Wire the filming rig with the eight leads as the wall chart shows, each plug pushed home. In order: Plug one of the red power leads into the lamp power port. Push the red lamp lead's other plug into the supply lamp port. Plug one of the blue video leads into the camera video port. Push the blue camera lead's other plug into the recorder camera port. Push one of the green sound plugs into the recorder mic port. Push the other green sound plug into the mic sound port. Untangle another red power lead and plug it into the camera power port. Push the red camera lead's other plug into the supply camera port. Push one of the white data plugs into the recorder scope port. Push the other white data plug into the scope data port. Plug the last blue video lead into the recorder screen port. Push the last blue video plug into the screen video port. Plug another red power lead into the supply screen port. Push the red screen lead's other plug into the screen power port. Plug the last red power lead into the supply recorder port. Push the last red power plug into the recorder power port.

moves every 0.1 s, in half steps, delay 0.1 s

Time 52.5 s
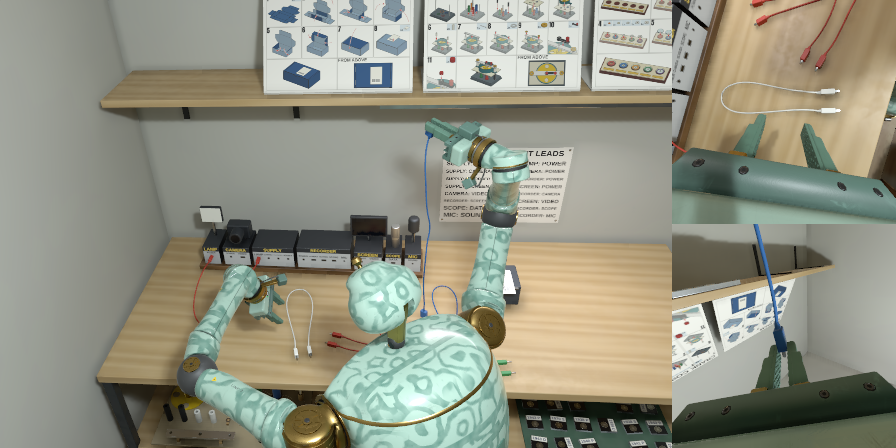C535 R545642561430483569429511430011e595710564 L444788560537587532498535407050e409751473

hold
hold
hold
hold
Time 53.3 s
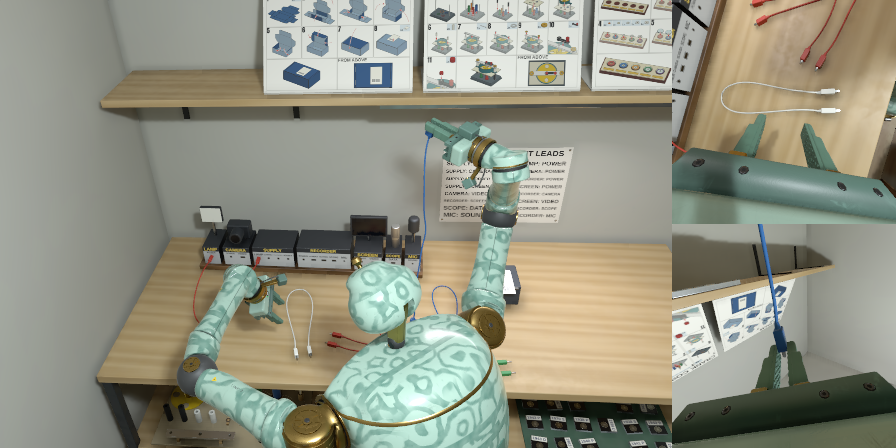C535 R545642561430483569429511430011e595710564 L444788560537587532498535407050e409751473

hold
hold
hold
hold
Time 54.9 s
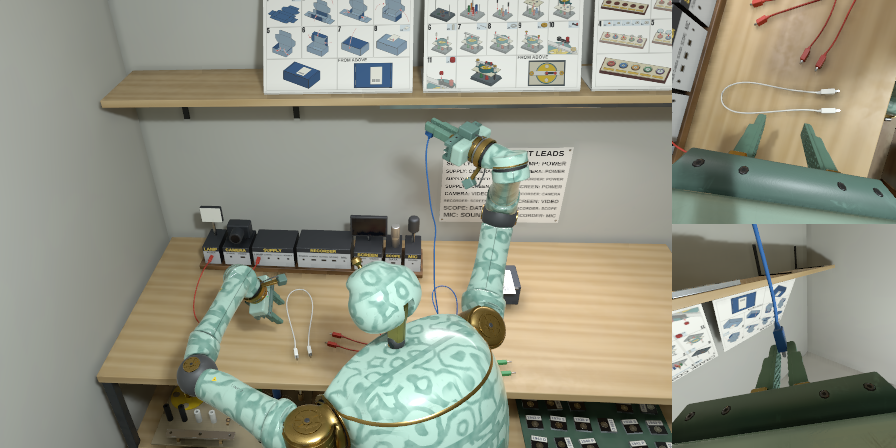C535 R545642561430483569429511430011e595710564 L444788560537587532498535407050e409751473

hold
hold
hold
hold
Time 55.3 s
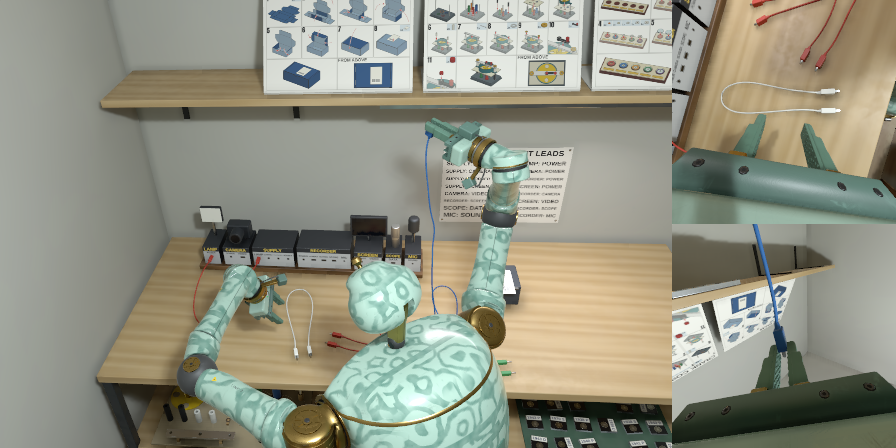C535 R545642561430483569429511430011e595710564 L444788560537587532498535407050e409751473

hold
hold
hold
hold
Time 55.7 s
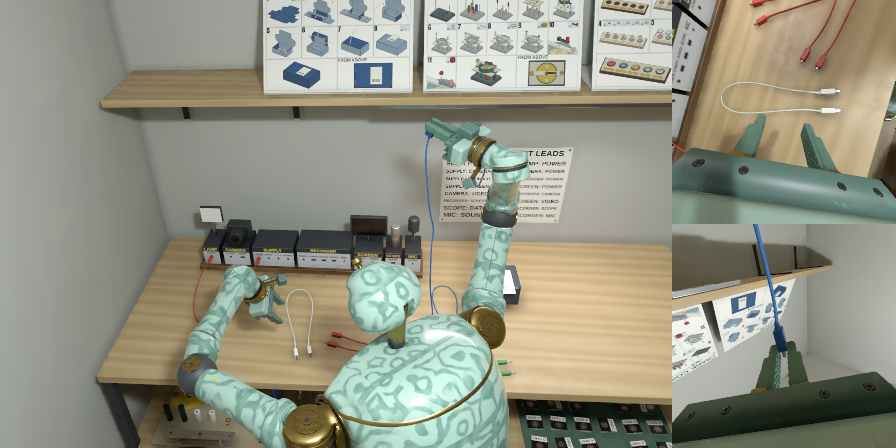C535 R545642561430483569429511430011e595710564 L444788560537587532498535407050e409751473

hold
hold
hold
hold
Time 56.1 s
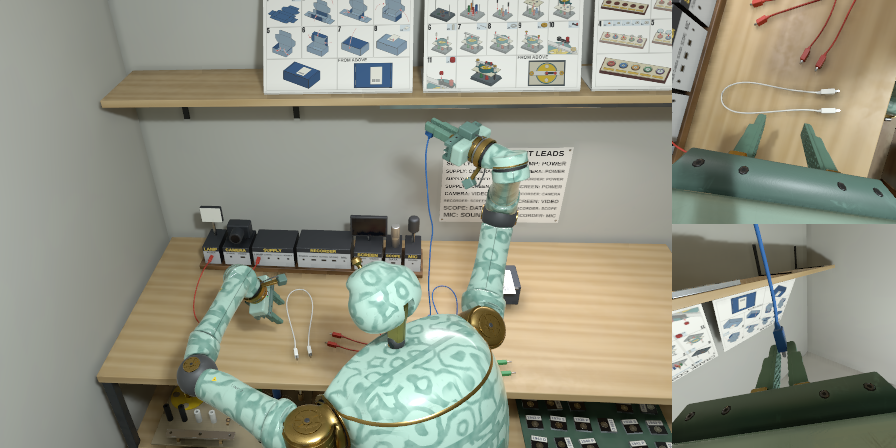C535 R545642561430483569429511430011e595710564 L444788560537587532498535407050e409751473

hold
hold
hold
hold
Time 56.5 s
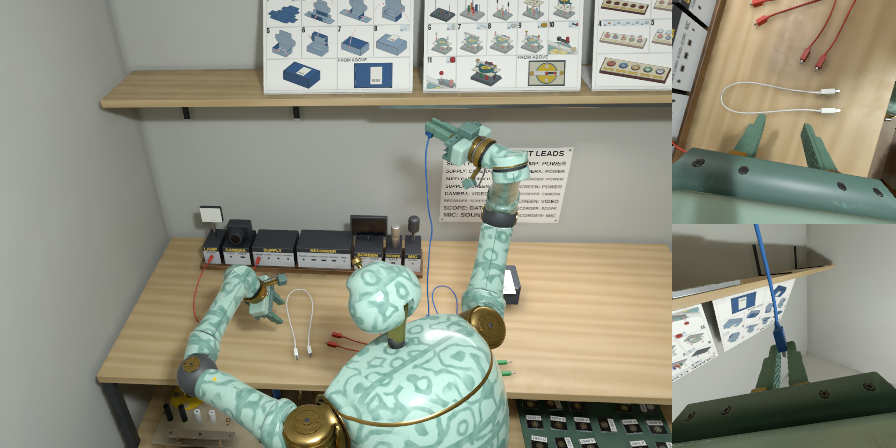C535 R545642561430483569429511430011e595710564 L444788560537587532498535407050e409751473

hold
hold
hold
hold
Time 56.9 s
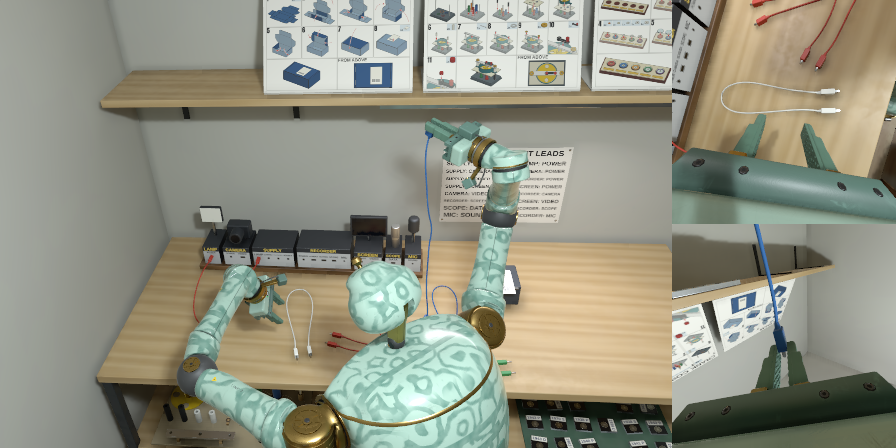C535 R545642561430483569429511430011e595710564 L444788560537587532498535407050e409751473

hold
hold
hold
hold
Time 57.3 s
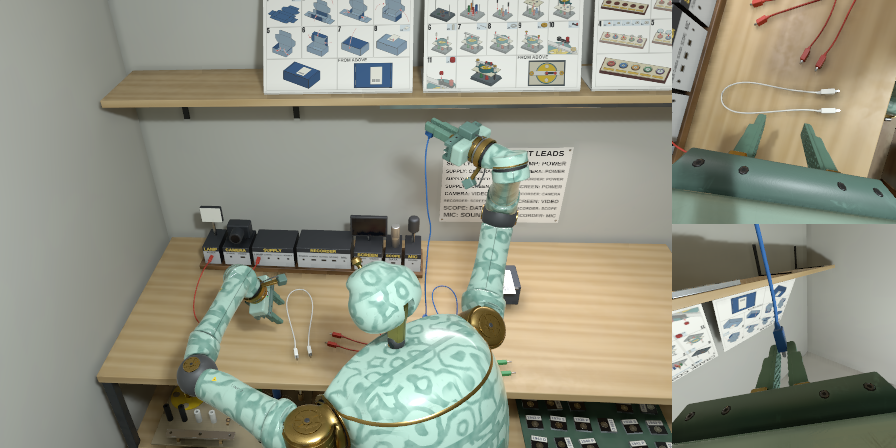C535 R545642561430483569429511430011e595710564 L444788560537587532498535407050e409751473

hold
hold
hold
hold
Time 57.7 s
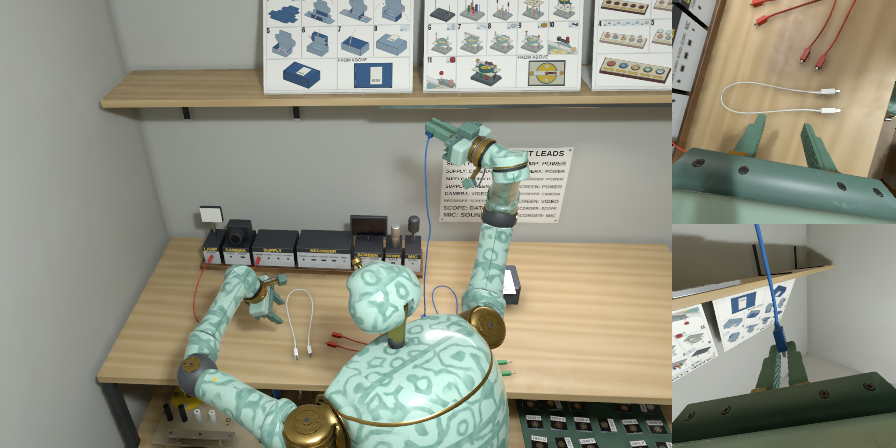C535 R545642561430483569429511430011e595710564 L444788560537587532498535407050e409751473

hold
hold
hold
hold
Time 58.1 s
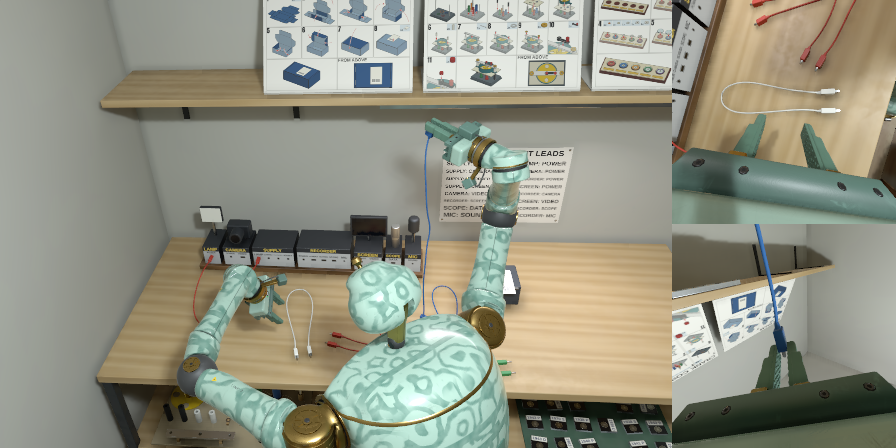C535 R545642561430483569429511430011e595710564 L444788560537587532498535407050e409751473

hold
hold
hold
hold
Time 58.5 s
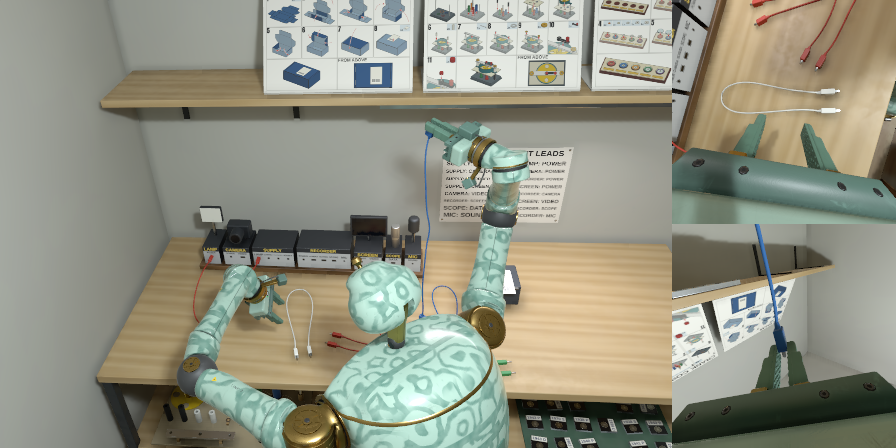C535 R545642561430483569429511430011e595710564 L444788560537587532498535407050e409751473

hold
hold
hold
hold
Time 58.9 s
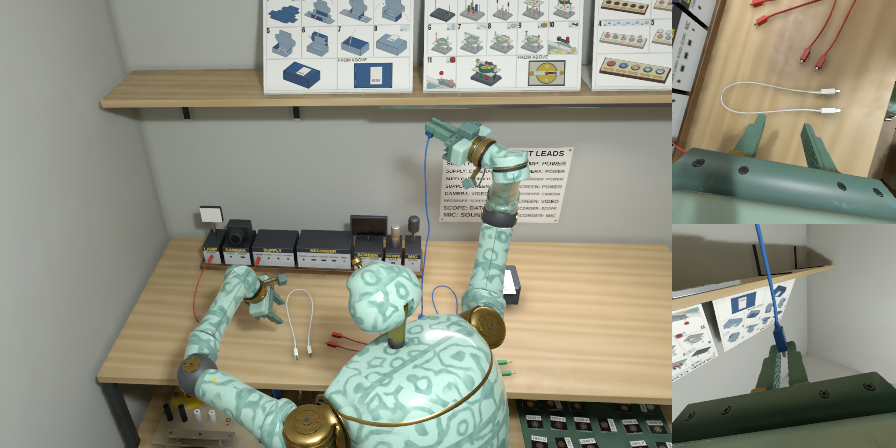C535 R545642561430483569429511430011e595710564 L444788560537587532498535407050e409751473

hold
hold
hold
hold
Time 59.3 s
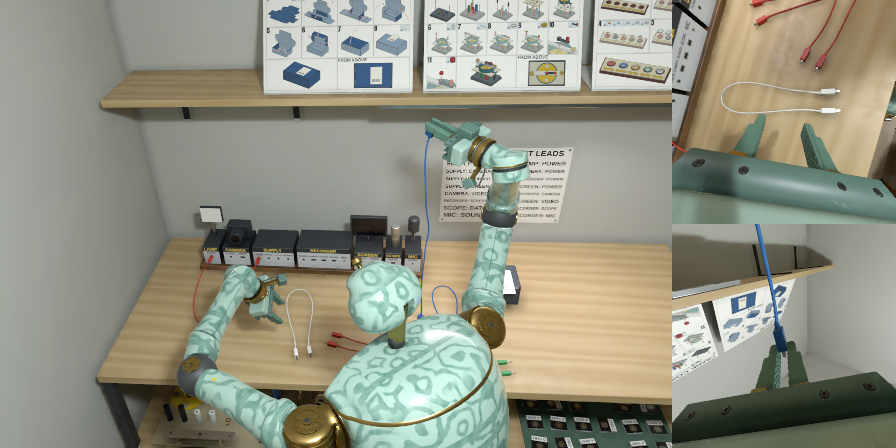C535 R545642561430483569429511430011e595710564 L444788560537587532498535407050e409751473

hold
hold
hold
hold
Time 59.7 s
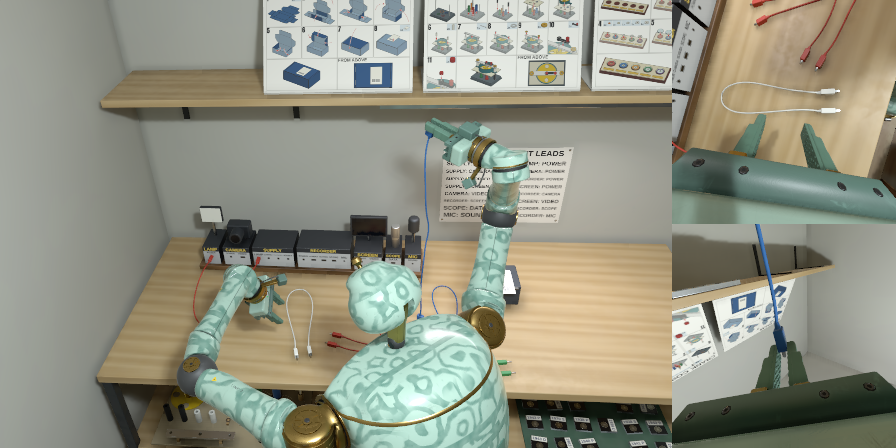C535 R545642561430483569429511430011e595710564 L444788560537587532498535407050e409751473

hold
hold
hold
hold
R483496502497500506500 L504498503500496496500
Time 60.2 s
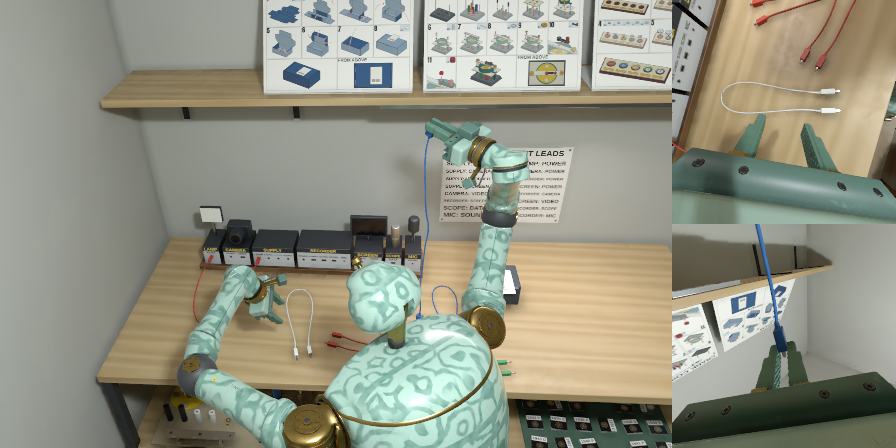C535 R545642561430483569429511430011e595710564 L444788560537587532498535407050e409751473

R463490511491502514500 L510496506500492491500
R427482525485506526500 L518494513499486482500
R399476536480510538500 L525490521500480475500
R383474540477512546500 L528488523500478470500
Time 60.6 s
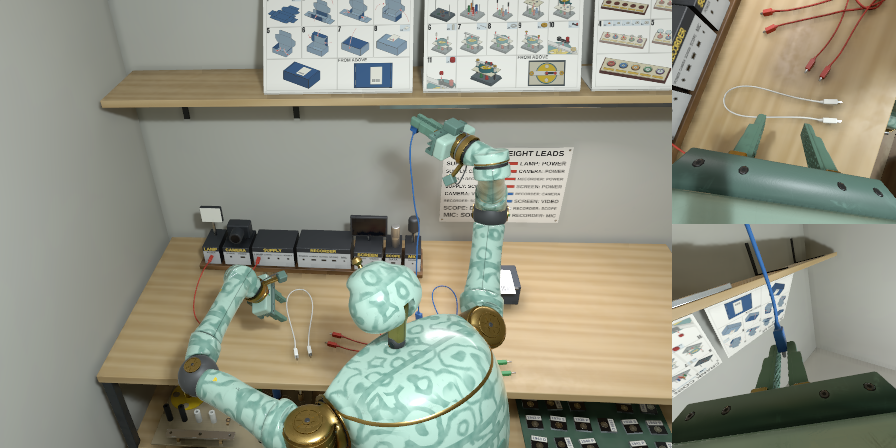C535 R535640564434480573427495432011e589709565 L447787562542584535508535407050e409751473

R380474539478514548500 L527484522501476468500
R385474539478514548500 L524482519500476466500
R387474538480514547500 L522478515499476464500
R391476538482514546500 L515468510495478457500
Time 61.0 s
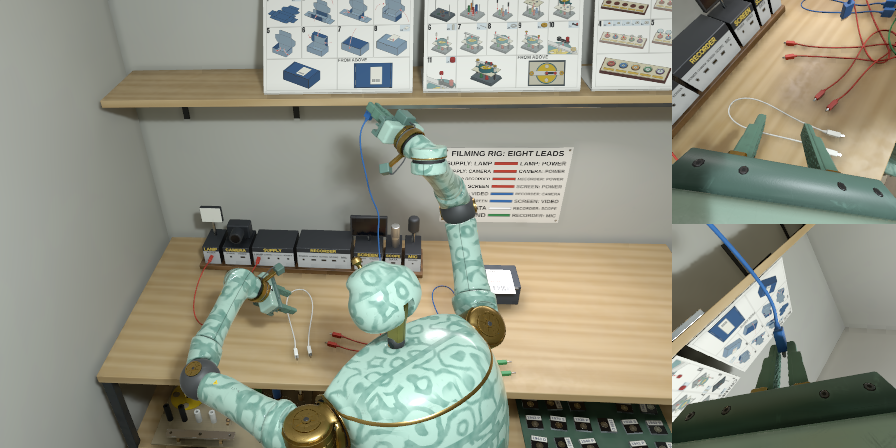C535 R509634574449475582429458444011e568705565 L452784567554572543532529410050e409755474

R400478533482514543500 L511462503490480451500
R422482524487512534500 L515466503483484452500
R448486514493508524500 L524480507483490459500
R478492510498504513500 L529496512489496474500
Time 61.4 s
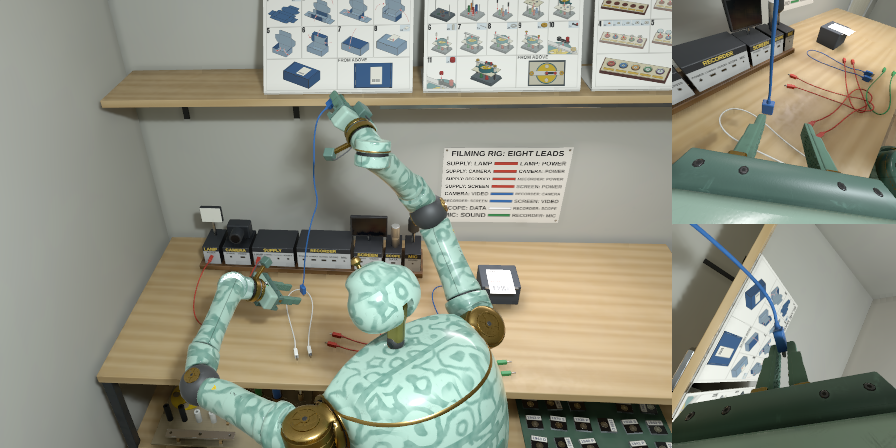C535 R490630580464474590439434457011e548702558 L455778568569556546551507414050e409758473

R494496506498502505500 L527508513496498488500
R499498498 L515508508
hold
hold
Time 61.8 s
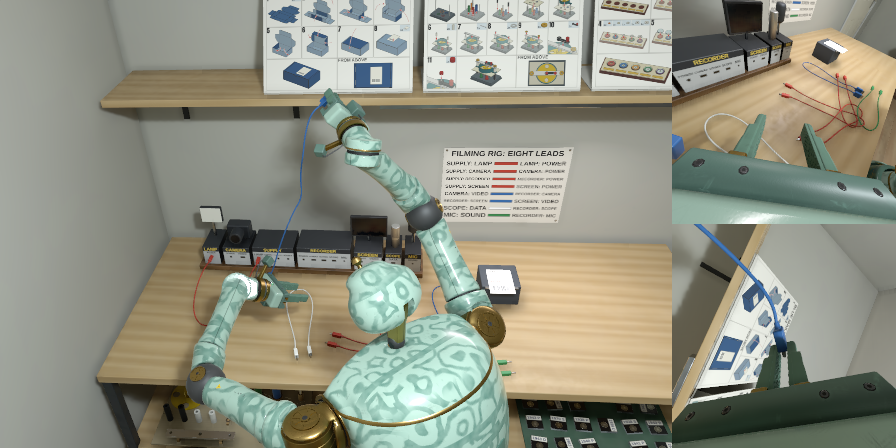C535 R488630581466474591441431458011e545701556 L460779571573551545553500415050e411761475

hold
L502500499
hold
hold
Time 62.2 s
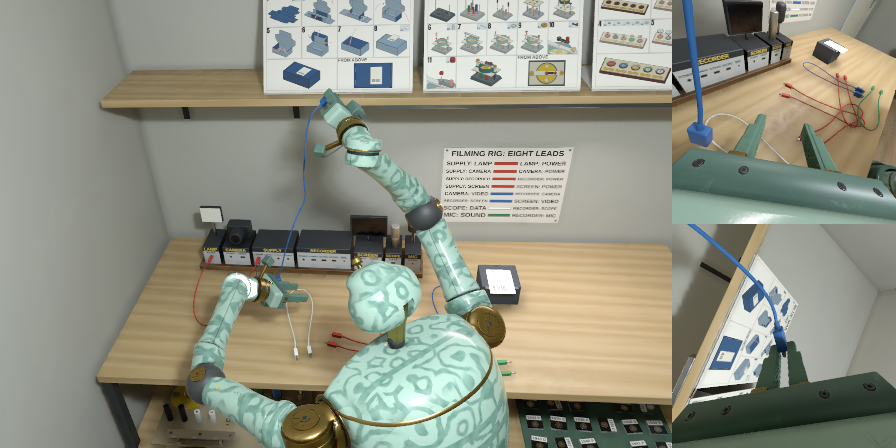C535 R488630581466474591441431458011e545701556 L460779571573551545553500415050e411761475

hold
hold
hold
hold
